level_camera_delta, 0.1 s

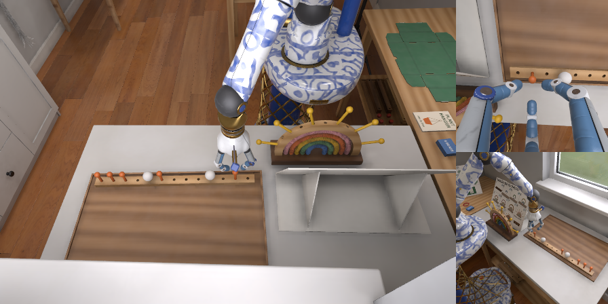R -12 728 494, 1 100 1, -88 0 47, 38, tips 0 -27 147, 23 13 147, -24 13 147. Base. Camera 836, -4 81 59, 100 4 0

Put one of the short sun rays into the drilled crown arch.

R498519500498504501501t500500500i500500500m500500500 B500500500
